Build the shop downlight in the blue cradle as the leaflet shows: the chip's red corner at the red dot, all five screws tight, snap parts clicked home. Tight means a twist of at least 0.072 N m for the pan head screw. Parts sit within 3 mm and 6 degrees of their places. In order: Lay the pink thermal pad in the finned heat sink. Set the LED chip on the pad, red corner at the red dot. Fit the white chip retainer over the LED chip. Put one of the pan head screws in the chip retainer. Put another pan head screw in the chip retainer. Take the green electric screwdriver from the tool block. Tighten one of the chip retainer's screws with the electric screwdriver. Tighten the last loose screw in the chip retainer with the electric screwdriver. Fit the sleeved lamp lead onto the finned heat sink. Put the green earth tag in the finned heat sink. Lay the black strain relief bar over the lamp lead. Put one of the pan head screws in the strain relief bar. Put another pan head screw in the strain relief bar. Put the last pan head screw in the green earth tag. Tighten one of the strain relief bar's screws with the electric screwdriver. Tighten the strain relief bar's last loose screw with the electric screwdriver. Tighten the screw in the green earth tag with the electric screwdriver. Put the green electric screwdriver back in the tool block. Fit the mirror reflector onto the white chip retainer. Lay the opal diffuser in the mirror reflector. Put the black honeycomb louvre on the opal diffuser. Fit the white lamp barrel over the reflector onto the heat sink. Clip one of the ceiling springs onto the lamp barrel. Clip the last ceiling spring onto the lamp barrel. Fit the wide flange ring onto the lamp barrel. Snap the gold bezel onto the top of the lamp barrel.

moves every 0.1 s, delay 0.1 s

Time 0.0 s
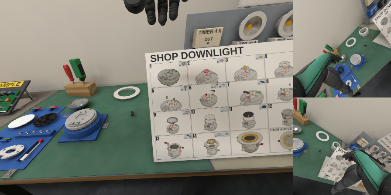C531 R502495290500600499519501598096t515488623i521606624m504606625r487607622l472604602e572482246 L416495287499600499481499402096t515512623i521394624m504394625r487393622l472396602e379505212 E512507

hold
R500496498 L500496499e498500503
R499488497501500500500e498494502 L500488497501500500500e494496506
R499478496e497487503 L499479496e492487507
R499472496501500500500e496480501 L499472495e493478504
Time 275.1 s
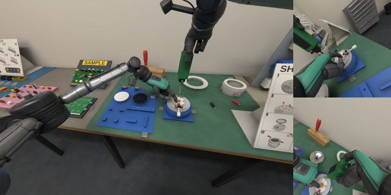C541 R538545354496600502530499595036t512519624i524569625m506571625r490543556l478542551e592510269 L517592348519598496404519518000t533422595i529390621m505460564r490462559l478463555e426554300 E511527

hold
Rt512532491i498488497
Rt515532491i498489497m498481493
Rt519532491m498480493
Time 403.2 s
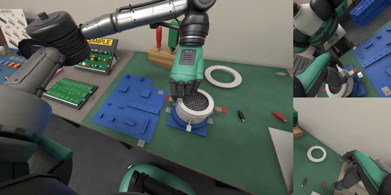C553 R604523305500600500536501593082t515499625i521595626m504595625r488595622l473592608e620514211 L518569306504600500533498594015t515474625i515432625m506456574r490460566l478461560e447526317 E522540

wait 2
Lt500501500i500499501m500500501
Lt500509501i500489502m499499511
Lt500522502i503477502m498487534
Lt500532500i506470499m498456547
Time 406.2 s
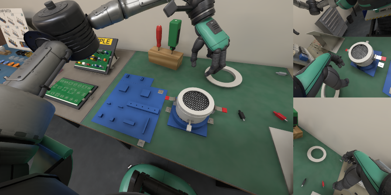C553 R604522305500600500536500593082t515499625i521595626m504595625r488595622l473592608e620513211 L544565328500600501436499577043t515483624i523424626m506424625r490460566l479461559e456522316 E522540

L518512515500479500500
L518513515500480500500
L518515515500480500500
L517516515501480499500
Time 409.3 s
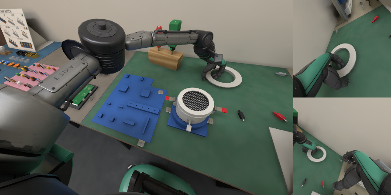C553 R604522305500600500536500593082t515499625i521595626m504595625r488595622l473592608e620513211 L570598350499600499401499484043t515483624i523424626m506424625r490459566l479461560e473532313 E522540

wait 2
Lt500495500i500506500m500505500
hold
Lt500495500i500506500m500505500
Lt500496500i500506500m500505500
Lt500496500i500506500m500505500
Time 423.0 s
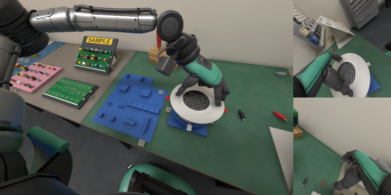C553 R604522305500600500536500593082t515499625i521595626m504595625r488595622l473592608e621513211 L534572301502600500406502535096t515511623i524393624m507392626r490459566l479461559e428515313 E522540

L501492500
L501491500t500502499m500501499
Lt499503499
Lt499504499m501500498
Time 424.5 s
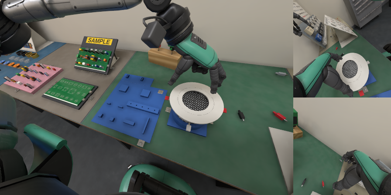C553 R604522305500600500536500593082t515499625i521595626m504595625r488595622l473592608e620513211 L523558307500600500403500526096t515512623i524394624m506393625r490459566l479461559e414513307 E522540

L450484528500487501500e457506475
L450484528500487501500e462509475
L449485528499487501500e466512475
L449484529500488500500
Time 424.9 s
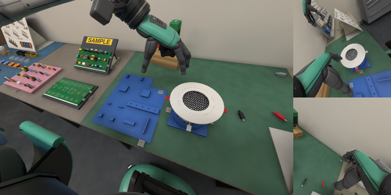C553 R604522305500600500536501593082t515499625i521595626m504595625r488595622l473592608e620513211 L503552318500600500400500508096t515512623i524394624m506393625r490459566l479461559e398516297 E522540

L449484528500488501500
L449483528500487501500
L450483528500487501500
L450484529500487501500
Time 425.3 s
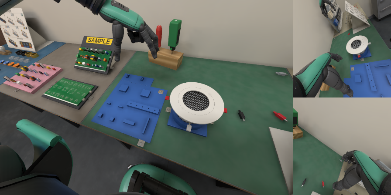C553 R604522305500600500536500593082t515499625i521595626m504595625r488595622l473592608e621513211 L485546328500600500400500493096t515512623i524394624m506393625r490459566l479461559e391520290 E522540

L449484529500488501500
L449484529500488501500
L450484528500488501500
L453485526500488501500
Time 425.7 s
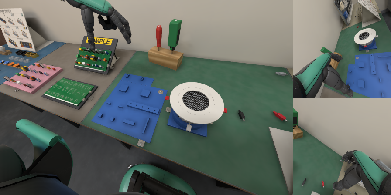C553 R604522305500600500536500593082t515499625i521595626m504595625r488595622l473592608e621513211 L465539339500600500403500476096t515513623i524394624m506393625r490459566l479461559e385524283 E522540

L461487522500490501500
L472490516500493500500
L485495509501496501500
hold
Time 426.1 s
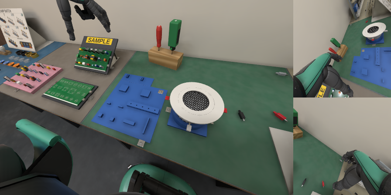C553 R604522305500600500536500593082t515499625i521595626m504595625r488595622l473592608e621513211 L448534348500600499408500462096t515513623i524394624m506393625r490459566l479461559e384525281 E522540

hold
L501499500500500500500
hold
L500500500 B499497500
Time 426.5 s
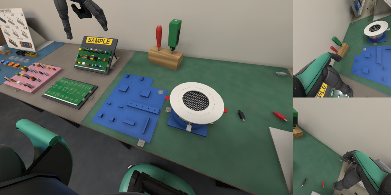C553 R604522305500600500536500593082t515499625i521595626m504595625r488595622l473592608e620513211 L448534349499600500408499461096t515512623i524394624m506393625r490459566l479461559e384525281 E522540

B494491500
B488482500
B481473500
B476465500
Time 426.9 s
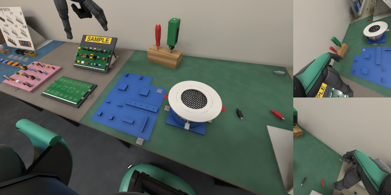C553 R604522305500600499536501593082t515499625i521595626m504595625r488595622l473592608e622513209 L448534349500600499408499461096t515512623i524394624m506393625r490459566l479461559e386525279 E522540

B472460500
B471457500
B471457500
B473459500
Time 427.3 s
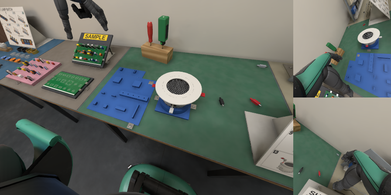C553 R604522305500600500536500593082t515499625i521595626m504595625r488595622l473592608e620513211 L448534349499600500408499461096t515512623i524394624m506393625r490459566l479461559e384525282 E522540

B476464500
B481471500
B486480500
B493490500
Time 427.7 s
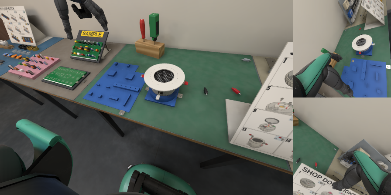C553 R604522305499600500536500593082t515498625i521595626m504595625r488595622l473592608e620513211 L448533349499600500408499461096t515512623i524394624m506393625r490459566l479461559e384525281 E522540

hold
hold
hold
hold
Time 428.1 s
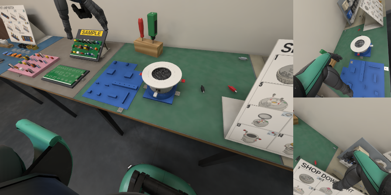C553 R604522305500600500536500593082t515499625i521595626m504595625r488595622l473592608e621513211 L448534349499600500408499461096t515512623i524394624m506393625r490459566l479461559e384525281 E522540

hold
hold
hold
E499500
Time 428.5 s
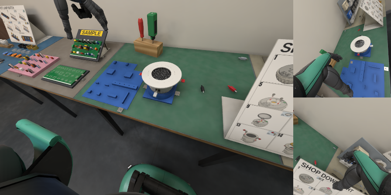C553 R604522305500600500536500593082t515499625i521595626m504595625r488595622l473592608e620513211 L448534349499600500408499461096t515512623i524394624m506393625r490459566l479461559e384525282 E522540

E487498
E460494
E425488
E391483
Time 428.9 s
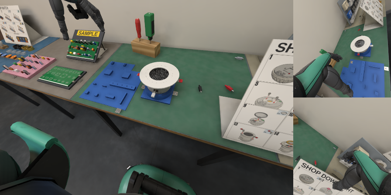C553 R598522313500600500529500596082t515499625i521595626m504595625r488595622l473592608e621513220 L439534344499600500411499454096t515512623i524394624m506393625r490459566l479461559e381525272 E518539

E369480
E363479
E373481
E400485
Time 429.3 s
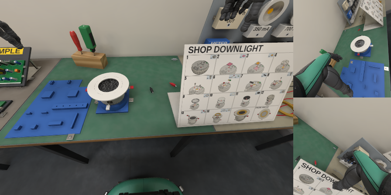C549 R547523348500600500480500598082t515499625i521595626m504595625r488595622l473592608e611515278 L391535300500600500444499417096t515512623i524394624m506393625r490459566l479461559e375527209 E488534

E437490
hold
hold
hold
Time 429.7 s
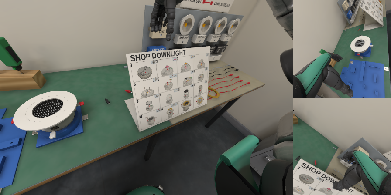C545 R513525356500600500454500589082t515499625i521595626m504595625r488595622l473592608e594516305 L376536267500600499468499405096t515512623i524394624m506393625r490459566l479461559e385528175 E472532

hold
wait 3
Rt500499500i499501500m500494499r500499500
Rt500496500i497505500m500473492r500482497l500498501
Rt500492499i496505499m501454470r501455481l503468499
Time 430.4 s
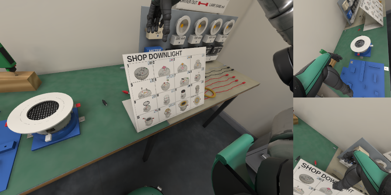C544 R512525356500600500454500589081t515498625i520596626m504591625r488594622l473592608e594516306 L376536267500600499469499405096t515512623i524394624m506393625r490459566l479461559e385528174 E472532

Rt500491498i495505499m502459455r502449456l506447479
Ri497505499m502478461r502468451l505454455
Rr501490470l502481455
Ri500502499m500499493r501499490l501498476
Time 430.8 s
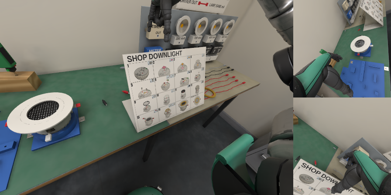C544 R512525356500600500454500589071t515489623i515604624m506544578r490540574l478537576e594516306 L376536267500600499469499405096t515512623i524394624m506393625r490459566l479461559e385528174 E472532

Rr500500498
Rm500500499r500500498l501500498
Rr500500498
Rr500500498
Rr500500498
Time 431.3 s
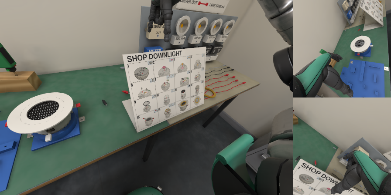C544 R512525356500600500454500589069t515488623i515601625m506543575r490540568l479538561e594516306 L376536267500600499469499405096t515512623i524394624m506393625r490459566l479461559e385528174 E472532

R504499501500502500500t500511502i500496500r500500498l500501499
R513500503500505500500t500516501i499491500
R525500506500510500500t500517496i500491500
R537500509500515500500t500513490i500494498
R545499510500519500500t501512484i500493490
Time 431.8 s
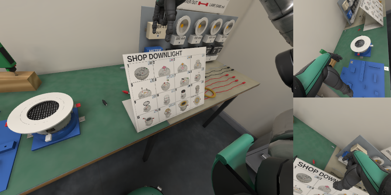C544 R519525358500600500462500593046t515506622i515591626m506543575r490540567l479539560e597518304 L376536267500600499469499405096t515512623i524394624m506393625r490459566l479461559e385528174 E472532

R548500511500520500500t501510487i501489483
R549500511500520500500t501512492i501490484
R548501512500520499500t501510497i501491491
R548502512500521499500t500505499i501490498
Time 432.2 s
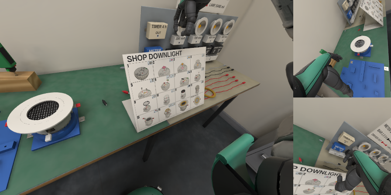C544 R536525362499600500486500599028t516518607i516578610m506543575r490540567l479539560e602521300 L376536267500600499469499405096t515512623i524394624m506393625r490459566l479461559e385528174 E472532

R548503512500521499500i501495500
R549505511500520500500i501495500
R548507511500520500500i500497500
R548509512500520499500t501501500
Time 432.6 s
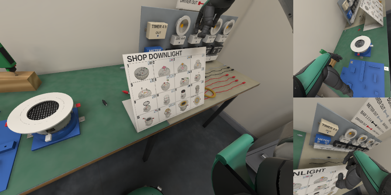C544 R555526366500600500515500599019t516523606i517570608m506543575r490540567l479539560e607524296 L376536267500600499469499405096t515513623i524394624m506393625r490459566l479461559e385528174 E472532

R548510512500520499500t500500499i500498499
R548512512500520499500t501503499i501496498m500500498r500501498l500500498
R548513512500521500500t500501500i500499500m500501500r500501500l500500499
R548516512500521500500t500502500i500498500m500500499r500500499
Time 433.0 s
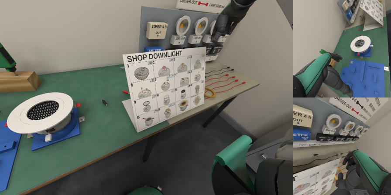C544 R575530371500600500542500591016t517524606i517567607m506543574r490540566l479539559e610527293 L376536267500600499469499405096t515512623i524394624m506393625r490459566l479461559e385528174 E472532

R548518512500520499500t500501501i500502501m500500501r500500501l500500501
R548520512500520499500
R548520512500520499500
R548521512500520500500
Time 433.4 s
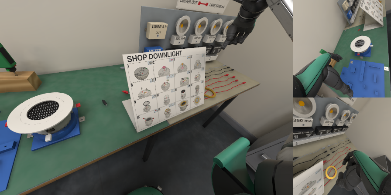C544 R597538377500600499568501573014t517526607i518567608m506543574r490540566l479539560e612530290 L376536267500600499469499405096t515512623i524394624m506393625r490459566l479461559e385528174 E472532

R548522512500520500500
R545525511500519499500
R538529510501516499500
R528533508501512499500
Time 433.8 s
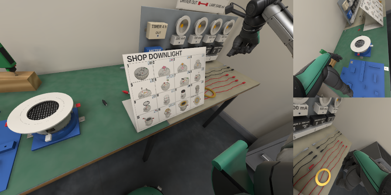C544 R614546381500600499584501554014t517526607i518567608m506543574r490540566l479539560e612530291 L376536267500600499469499405096t515512623i524394624m506393625r490459566l479461559e385528174 E472532

R517534505501508499500
R509533503500504500500
R504530501500502500500
R501529500
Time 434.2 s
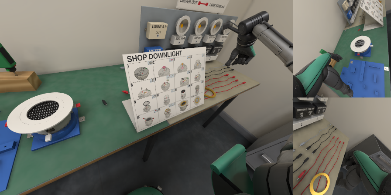C544 R623561383500600499590501543014t517526607i518567608m506543574r490540566l479539560e613532290 L376536267500600499469499405096t515512623i524394624m506393625r490459566l479461559e385528174 E472532

R499529500
R500529500
R500529500
R500528499
